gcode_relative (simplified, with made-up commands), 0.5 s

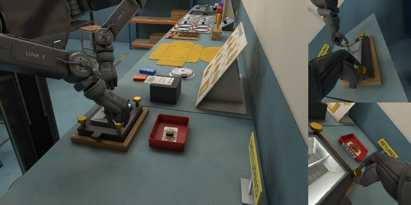R 539 -122 77, -2 0 -100, 91 42 -1, 10, tips 10 24 104, 12 56 105, 6 36 55, -8 34 49, -18 34 44. L 379 17 77, 0 1 -100, -65 76 1, 10, tips 13 -24 104, 13 -56 105, 5 -37 54, -8 -33 49, -18 -33 44. Base. Camera 929 -599 473, -43 77 -47, 87 49 -1

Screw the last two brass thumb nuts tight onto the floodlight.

T1 G91 G1 X0.2 Y0.1 Z0.6 A-0.1 B-0.3 C-34.0 S0.0
T1 M100 (middle) 0.0 0.5 -1.5
T1 M100 (ring) 0.1 0.9 -1.2
T2 G91 G1 X0.2 Y-0.4 Z0.3 A-0.2 B-0.4 C-22.4 S0.0
T2 M100 (thumb) 0.0 0.9 0.3
T2 M100 (middle) 0.0 -1.0 -0.8
T2 M100 (ring) 0.1 -0.4 -1.0
T2 M100 (little) -0.4 -1.0 -0.8
